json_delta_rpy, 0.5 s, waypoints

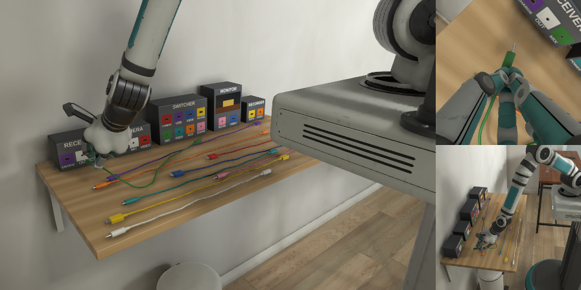R 600 343 992, 62 11 -78, -7 -98 -19, 0, tips 0 -7 149, 7 -1 151, 3 8 151, -3 1 149, -10 -8 148. Base. Camera -161 588 1336, 71 -59 -38, -63 -77 1

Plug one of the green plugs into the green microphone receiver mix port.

{"arm": {"position": {"x": 50.8, "y": -39.0, "z": -12.0}, "rotation": {"roll": -0.6, "pitch": 1.7, "yaw": -17.7}, "grip": 0.39, "thumb": {"thumb_x": 0.0, "thumb_y": 34.8, "thumb_z": -27.9}, "index": {"index_x": -48.9, "index_y": 14.8, "index_z": -44.0}, "middle": {"middle_x": -28.8, "middle_y": -43.0, "middle_z": -45.0}, "ring": {"ring_x": 29.0, "ring_y": -36.9, "ring_z": -42.0}, "little": {"little_x": 38.9, "little_y": 18.1, "little_z": -38.0}}, "base": {"forward": 0.7, "left": 0.1, "turn_left": -0.1}}
